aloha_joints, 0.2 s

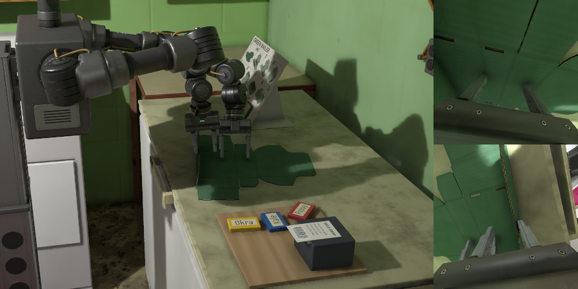R joints 100 -5 -118 92 -63 3 110, 508 1 70, 11 -2 -99, -96 24 -11, 51. L joints 80 7 -99 50 -62 21 32, 622 40 18, -10 -42 -90, 97 -25 0, 77. Torso joints 841. Base. Camera 43 -1754 870, 25 88 -40, 96 -27 1
[1.404, 0.118, -1.735, 0.875, -1.087, 0.367, 0.562, 0.70, 1.748, -0.085, -2.053, 1.597, -1.105, 0.055, 1.925, 0.46, 0.841, 0.000, 0.000, 0.000]

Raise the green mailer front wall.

[1.386, 0.107, -1.748, 0.853, -1.075, 0.366, 0.550, 0.71, 1.733, -0.078, -2.078, 1.483, -1.088, 0.103, 1.823, 0.46, 0.840, 0.000, 0.000, 0.000]
